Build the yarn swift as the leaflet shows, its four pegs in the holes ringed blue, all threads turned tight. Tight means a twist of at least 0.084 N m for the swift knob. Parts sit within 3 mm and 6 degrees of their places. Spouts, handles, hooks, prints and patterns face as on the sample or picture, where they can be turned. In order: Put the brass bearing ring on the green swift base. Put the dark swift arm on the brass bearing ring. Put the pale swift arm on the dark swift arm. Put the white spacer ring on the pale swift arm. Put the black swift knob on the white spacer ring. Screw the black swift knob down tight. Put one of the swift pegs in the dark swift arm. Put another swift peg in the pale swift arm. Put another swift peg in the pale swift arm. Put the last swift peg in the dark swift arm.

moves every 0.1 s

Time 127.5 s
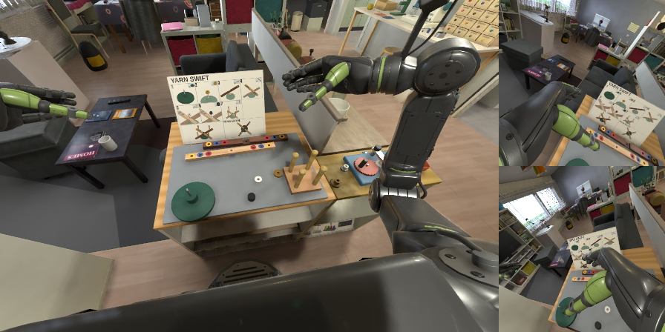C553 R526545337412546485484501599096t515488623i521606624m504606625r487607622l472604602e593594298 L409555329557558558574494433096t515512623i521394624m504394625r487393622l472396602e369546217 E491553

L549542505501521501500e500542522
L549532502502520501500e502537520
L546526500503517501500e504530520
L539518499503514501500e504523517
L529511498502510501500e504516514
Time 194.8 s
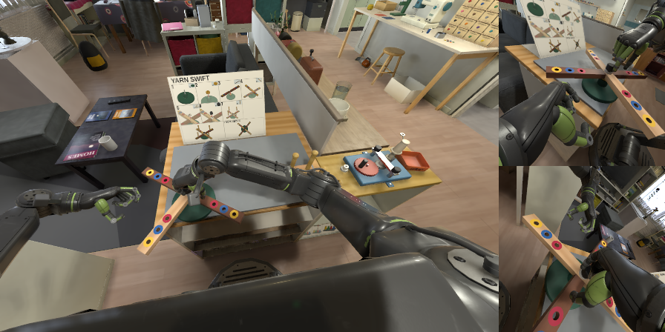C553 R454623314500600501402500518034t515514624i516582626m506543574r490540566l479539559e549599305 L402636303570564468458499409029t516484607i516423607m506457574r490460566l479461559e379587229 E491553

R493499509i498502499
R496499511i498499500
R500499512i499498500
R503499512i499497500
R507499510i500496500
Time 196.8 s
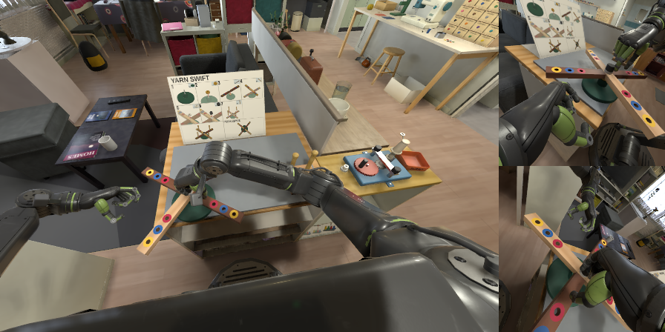C553 R455622314500600501402500518031t515514624i516578626m506543574r490540566l479539559e551599306 L402636303570564468458499409029t516484607i516423607m506457574r490460566l479461559e379587229 E491553

R491499506
R493499510
R497499512
R500499513i498501499
R504499515
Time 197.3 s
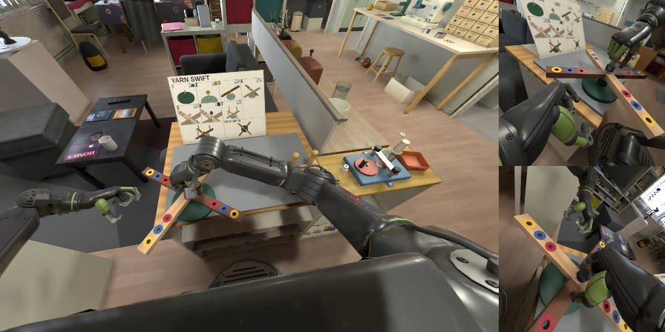C553 R451622318500600500402500517033t515514624i517582626m506543574r490540566l479539559e547597307 L402636303570564468458499409029t516484607i516423607m506457574r490460566l479461559e379587229 E491553

R508499516i497500499
R511499511
R512499507i499496500
R509499502i500495500
Ri500495500
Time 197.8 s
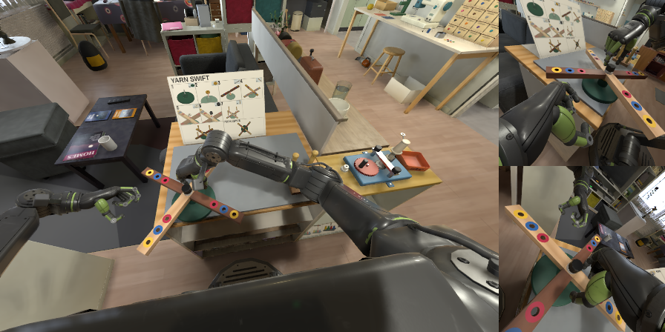C553 R455622323500600501402500518034t515514624i514583625m506543574r490540566l479539559e551597307 L402636302570564468458499409029t516484607i516423607m506457574r490460566l479461559e379587228 E491553

hold
Ri501494500
R501499500
R499499504
R496500507i502494500
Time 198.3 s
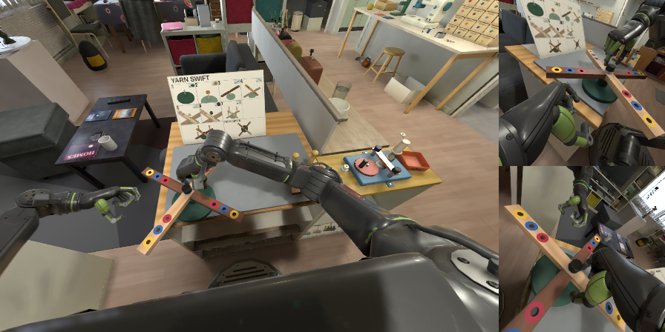C553 R454623324500600501402500518032t515514624i514579625m506543574r490540566l479539559e550596308 L402636302570564468458499409029t516484607i516423607m506457574r490460566l479461559e379587228 E491553

R489500500i501498501
R483499490i501502501
R485498486i500503500
R491498488
R497499493
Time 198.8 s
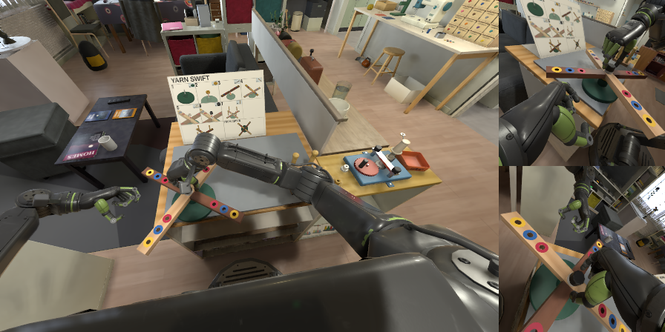C553 R448623321500600501402500518032t515514624i515579626m506543574r490540566l479539559e544596307 L402636302570564468458499409029t516484607i516423607m506457574r490460566l479461559e379587228 E491553

hold
hold
hold
Rt500505500i500495500
hold
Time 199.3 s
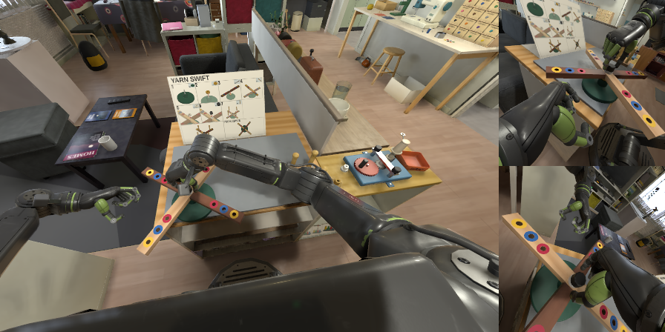C553 R447623320500600501402500518031t515515625i515579625m506543574r490540566l479539559e544596307 L402636302570564468458499409029t516484607i516423607m506457574r490460566l479461559e379587228 E491553

R502499499501501500500t500505500i500495500
Rt500504500i500495500
R501499499500500500500t500504500
Rt500504500i500496500
R501498499t500504500i500495500
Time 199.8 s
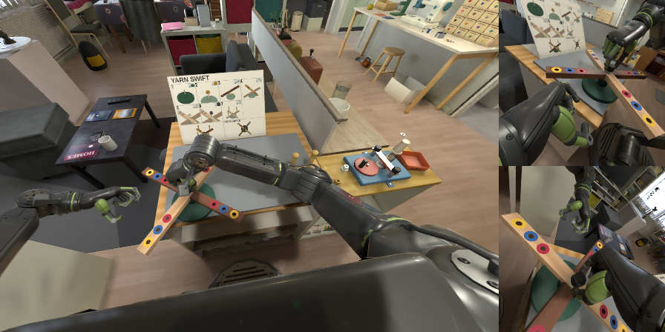C553 R447623320500600501402500519020t515522625i515571625m506543574r490540566l479539559e544596307 L402636302570564468458499409029t516484607i516423607m506457574r490460566l479461559e379587228 E491553

Rt500505500
Rt500505500i500495500
R501499499500501500500t500505500i499500500
R501499499500508500500t500504499i500495499
R501499499500515500500t501513496i502486496m500500498r500501498l500500498
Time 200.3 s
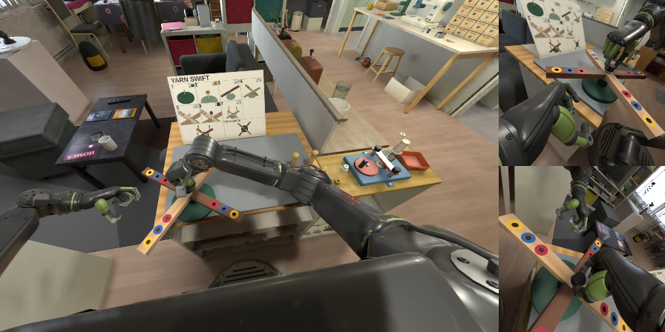C553 R447623320500600501404500527015t515526625i515569626m506543574r490540566l479539559e543597306 L402636302570564468458499409029t516484607i516423607m506457574r490460566l479461559e379587228 E491553

R501499500500518500500t502521493i503477493m500500497r500500497
R501499500500517500500t503523492i503476492m500500497l501500497
R502498500501511500500t504524493i503476492m500500497r500500497
Rt505524492m500500497r500500497l501501498
Rm500500497l500500498
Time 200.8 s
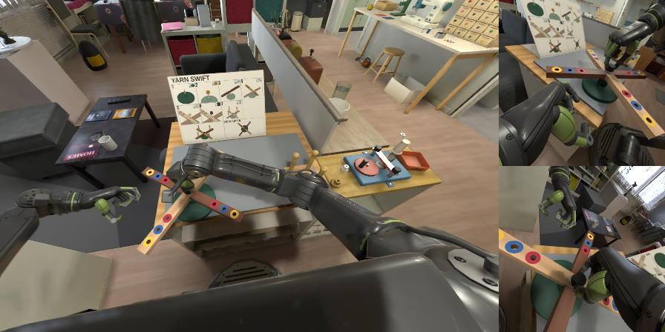C553 R448623320500600502411500545013t513527624i516567625m506543569r490540561l479540555e542599304 L402636303570564468458499409029t516484607i516423607m506457574r490460566l479461559e379587229 E491553

Rt506524492m500500497r500500497l500500498
R502499500500501500500
R501499500500508500500m500500497r500501497l500501498
R501498499500513500500
R501498499500510500500
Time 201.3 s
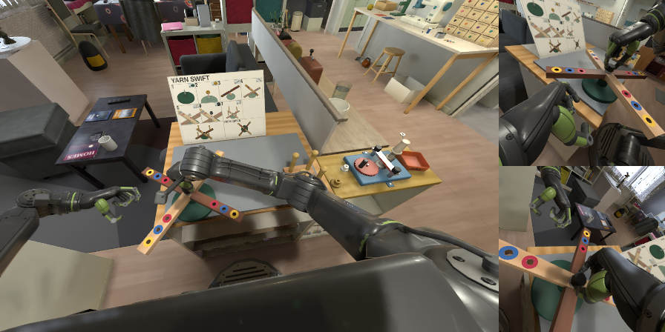C553 R447623320500600501417500556012t511528624i516567625m506543565r490541558l478541553e541600303 L402636303570564468458499409029t516484607i516423607m506457574r490460566l479461559e379587229 E491553

Rt509523493m500501498r500501498l500501498
R502498500
Rt511524492r500501499
Rt508518495i501483495
Rt503506499i500494499
Rt500499500i500501500m500500501l500500501
R502498500t500497500i500503500r500499500
Rt500495500i500505500
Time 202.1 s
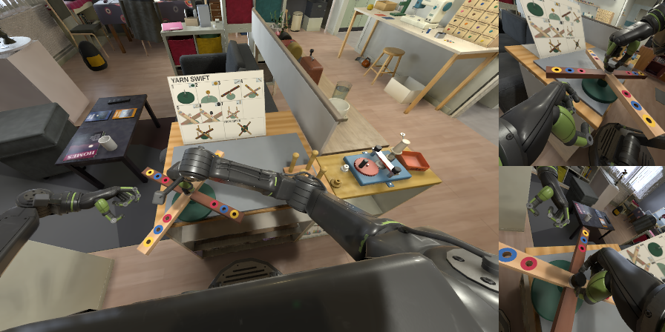C553 R447623320500600501418500557016t510526624i517569626m506544564r490542557l478542552e540600303 L402636303570564468458499409029t516484607i516423607m506457574r490460566l479461559e379587229 E491553

Rt502490500i499509500m500499505r500499504l500500502
Rt503492500i499507500m500500506l501498505
Rt504496500i499503500m500500506r499502505l500499503
Rm500500506r500500505l501497504
R502497499r500499505l501498503
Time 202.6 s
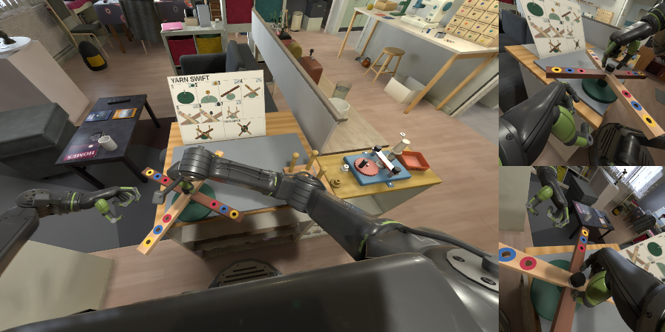C553 R447623320501600501418500557028t514517624i516576626m506544571r490541562l478540556e540600303 L402636302570564468458499409029t516484607i516423607m506457574r490460566l479461559e379587229 E491553

R507488500499502502500l501499503
R515480502498505504500m500500501
R532483504496507506500
R548490506496507507500l500501501
R556494507496508507500e553509494
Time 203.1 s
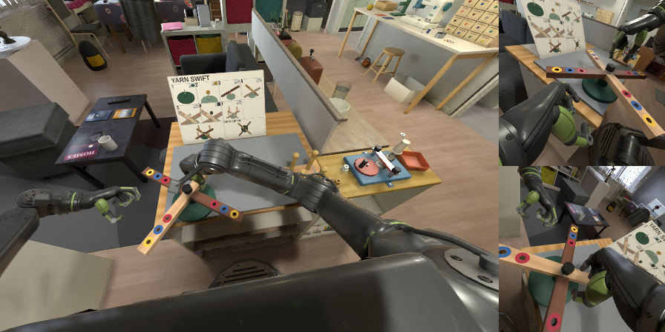C553 R460616322492600497423496564027t515518624i516576626m506544574r490540566l479539559e552603302 L402636302570564468458499409029t516484607i516423607m506457574r490460566l479461559e379587229 E491553

R556494508495508507500
R555494508495507507500
R555495507495508507500
R555495507495508507500
R555495507496508507500
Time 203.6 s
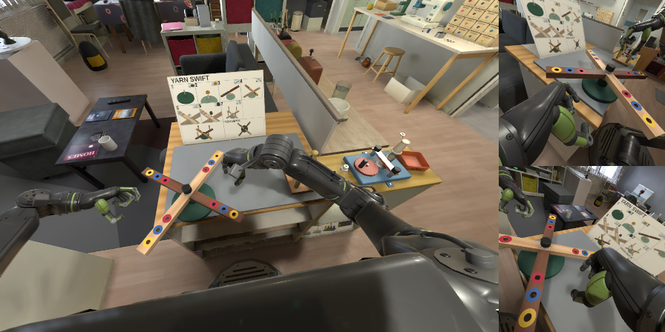C553 R486613326479597491434493575027t515518624i516576626m506544574r490540566l479539560e582605294 L401636302570564468458499409029t516484607i516423607m506457574r490460566l479461559e378587229 E491553

R555495507496508507500
R555496507495508507500
R555495507495507507500
R556495507495508507500
R556496508495508507500
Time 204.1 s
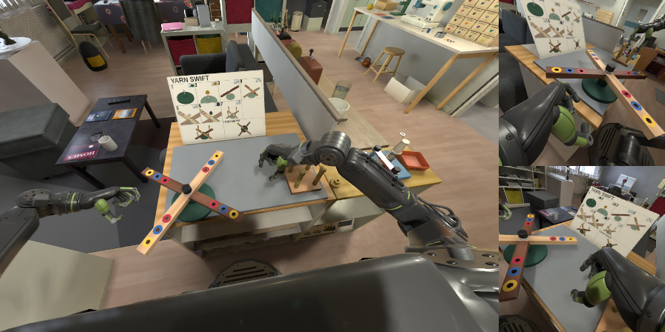C553 R518610331462592487449491585027t515518624i516576626m506544574r490540566l479539560e610596278 L401636302570564468458499409029t516484607i516423607m506457574r490460566l479461559e378587229 E491553

R555496507496508507500
R555496507496508507500
R555496507495508507500
R555496507495508507500
R554496507496508507500e513480472
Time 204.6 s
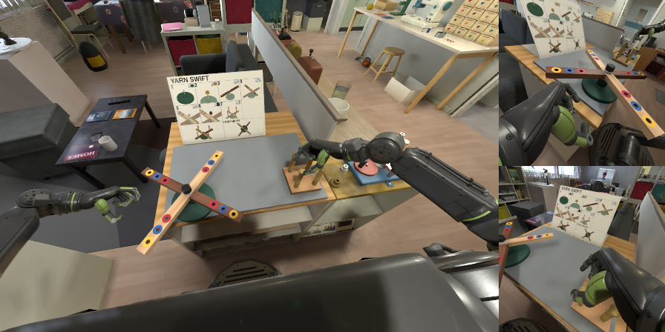C553 R548608336448584486464493593027t515518624i516576626m506544574r490540566l479539560e628577260 L401636303570564468458499409029t516484607i516423607m506457574r490460566l479461559e378587229 E491553

R554500507495508508500
R553507506494509509500
R547517505494509508500
R536525503495509508500
R520528501496507506500
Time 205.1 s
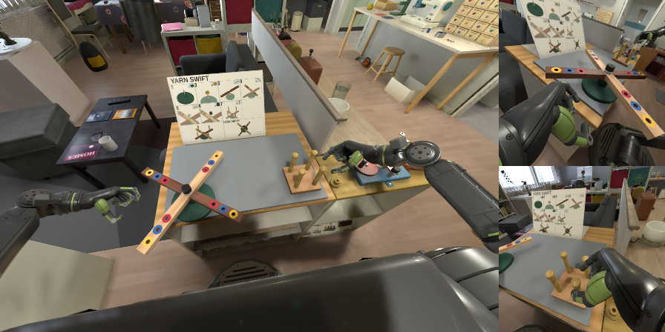C553 R574614340433574489481497598027t515518624i516576626m506544574r490540566l479539560e627583248 L401636303570564468458499409029t516484607i516423607m506457574r490460566l479461559e378587229 E491553

R507524500497504504500
R500513499
R499504499
hold
hold
hold
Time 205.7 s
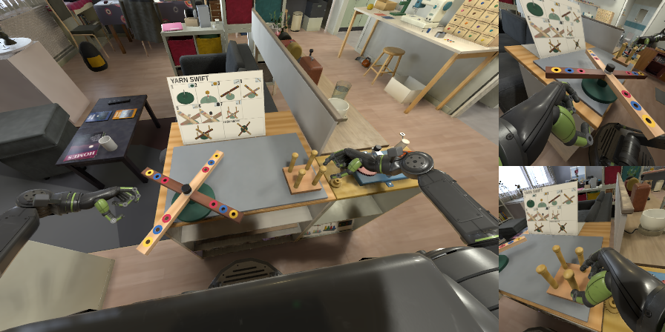C553 R575621340430571489484499599027t515518624i516576626m506544574r490540566l479539560e625587247 L401636303570564468458499409029t516484607i516423607m506457574r490460566l479461559e378587229 E491553

hold
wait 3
R496503500500501500500t500505501i499494500
R493506499
R490509498i500494500
R488511499t500506500i500493500
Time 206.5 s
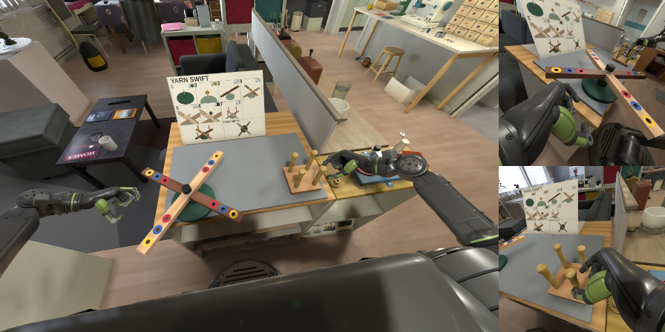C553 R572624340430571490485499599020t515522625i515571626m506543574r490540566l479539560e624588246 L401636303570564468458499409029t516484607i516423607m506457574r490460566l479461559e378587229 E491553

R489510499t500507500i500493500
R493507499t500507499i500493499
R497503499t500506499i500493499
Rt500505500i500494500
R500499499t500504500i500496500
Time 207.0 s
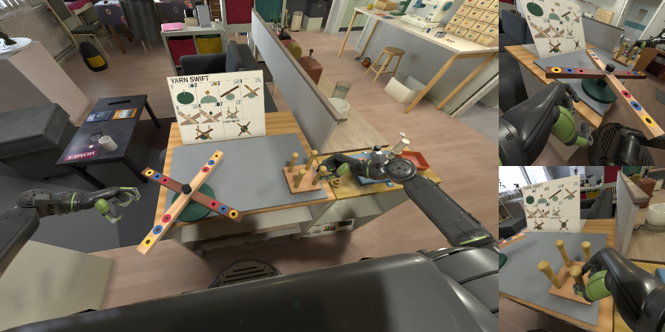C553 R569627340430571490485499599007t515530625i515561626m506543574r490540566l479539560e623590247 L401636303570564468458499409029t516484607i516423607m506457574r490460566l479461559e378587229 E491553

Rt500502499i500498499
Rt501507497i501493497m500500498r500501498l500500498
Rt501513495i502488495m500500497r500500497
Ri502488496l501500497
Rt501514496i502488496m500500497r500500497
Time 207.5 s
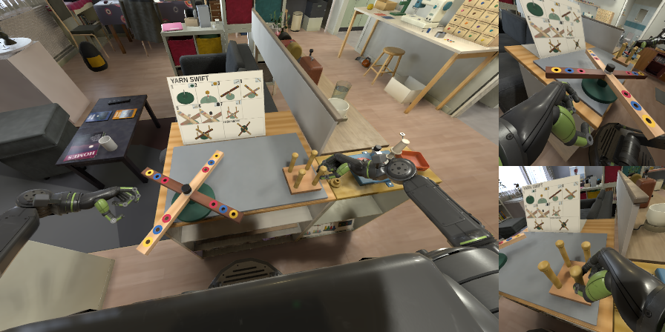C553 R569627340430571490485499599005t515531624i516560625m506544571r490540563l479539558e623590247 L401636303570564468458499409029t516484607i516423607m506457574r490460566l479461559e378587229 E491553

Rm500500497r500500497l501501498
Rm500500497r500500497l500500498
Rm500500497r500500497l500500498
hold
R500497499i502486495m500500497r500501497l500501498
R500487499t502515496i503485495m500500497l500501498
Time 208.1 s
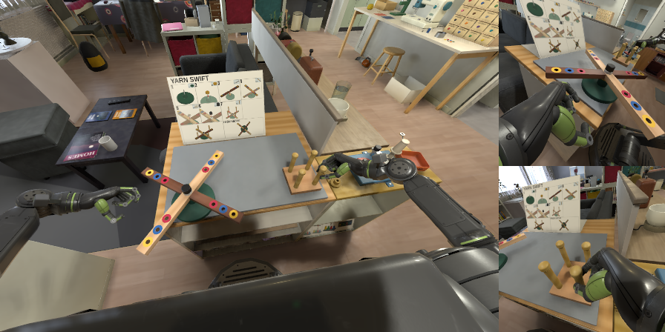C553 R569626340430571490485499599005t515532624i516560625m506544566r490540558l479540553e623590247 L401636303570564468458499409029t516484607i516423607m506457574r490460566l479461559e378587229 E491553

R498475500t502515495m500500497l500501498e509485503
R487465505t502516495m500501497r499501499l500501498
R475459510500499500500
R468459513
R464461514500499501500t502515495r500502499
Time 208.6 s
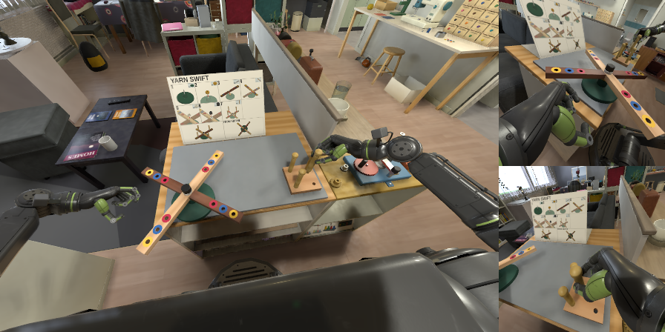C553 R558606344431571489484499599006t515532624i517560625m507545563r490542557l478542551e628580255 L401635303570564468458499409029t516484607i516423607m506457574r490460566l479461559e378587229 E491553

R462464513500499501500
R460466512
R457471509500499500500
R453476507
R449482504
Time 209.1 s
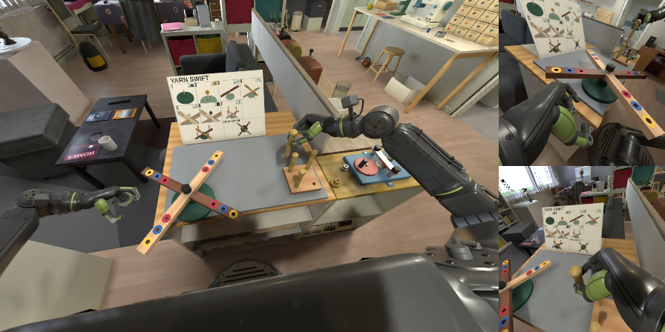C553 R533591349431571487482500598005t515532624i517560625m507545563r490543556l478542551e621581275 L401635303570564468458499409029t516484607i516423607m506457574r490460566l479461559e378587229 E491553

R447488501501499501500
R447494498
R447499495
R448502494500499500500
R448504494
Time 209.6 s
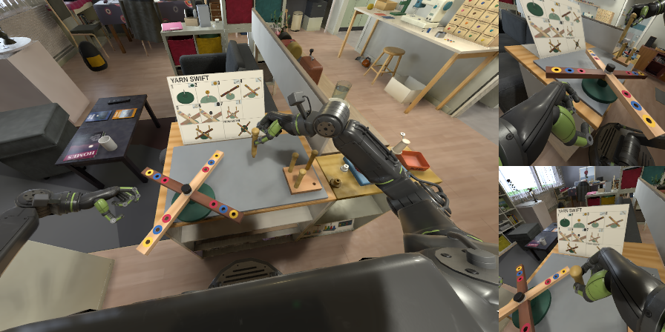C553 R506590348431571486480500598005t515532624i517560625m507545563r490543556l478542551e602592292 L401635302570564468458499409029t516484607i516423607m506457574r490460566l479461559e378587229 E491553

R449505494
R448506493t503515495
R448506493501499500500
R448505493
R449505493
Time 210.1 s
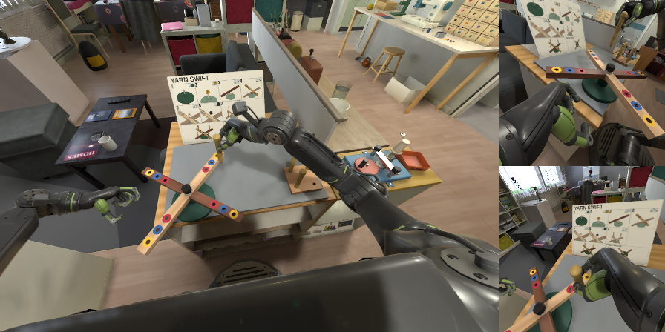C553 R477594344431571485478499598005t516532624i517560625m507545563r490543556l478542551e578599301 L401635302570564468458499409029t516484607i516423607m506457574r490460566l479461559e378587229 E491553

R449505494500500501500
R449505494500499501500
R449505493
R449505493
R448505493500499500500
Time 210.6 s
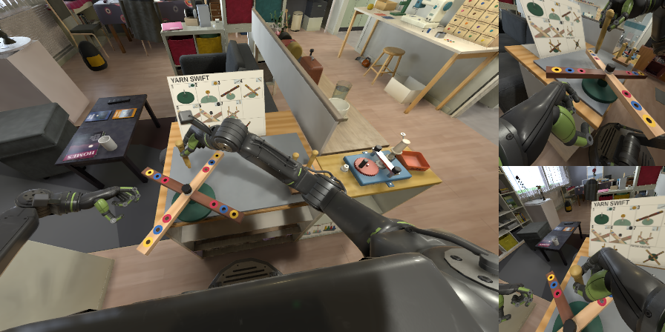C553 R445598340431571484477500597005t516532624i517560625m507545563r490543556l478542551e552601304 L402635302570564468458499409029t516484607i516423607m506457574r490460566l479461559e379587228 E491553

R448505493e456491501
R449505493e463481507
R452505494e469473512
R458506495500499500500e472471512
R469508495e478476508
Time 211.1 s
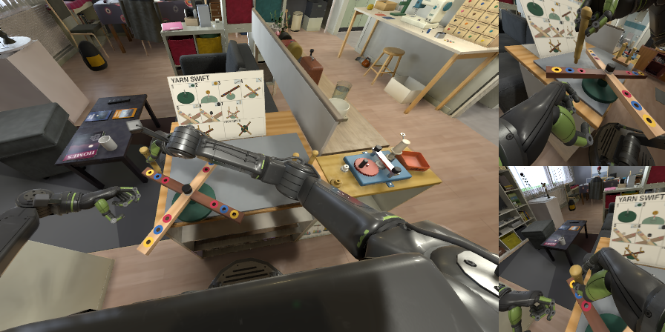C553 R419602336432572483475499597005t516532624i517560625m507545563r490543556l478542551e533591307 L402636302570564468458499409029t516484607i516423607m506457574r490460566l479461559e379587228 E491553

R481509497e486484504
R492505499e492492502
hold
R502499499
hold
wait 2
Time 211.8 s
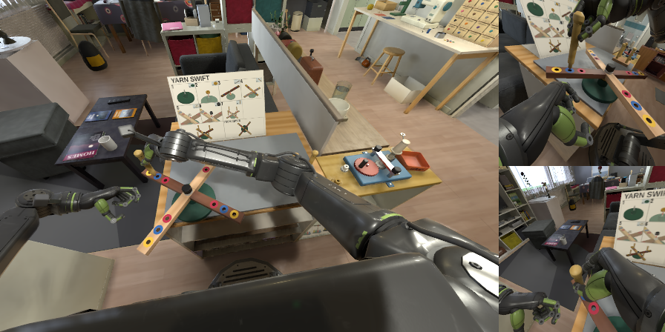C553 R415604336432571483475499597005t516532624i517560625m507545563r490543556l478542551e529587309 L402636302570564468458499409029t516484607i516423607m506457574r490460566l479461559e379587228 E491553

hold
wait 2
R503500500501500500500e500497502
R503501500e501494504
R502501500501500499500e500493504
Re499493503
